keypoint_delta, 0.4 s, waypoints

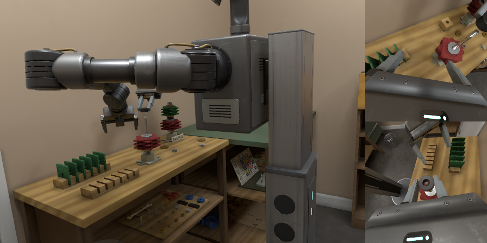R -182 170 1256, -19 64 -74, -97 0 25, 37. L -267 232 1134, -15 71 69, 98 0 21, 110. Base. Camera 418, -1 19 98, 100 6 0

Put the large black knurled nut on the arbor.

R501515493495499500505499498 L501500500499499500499499500 B500500500
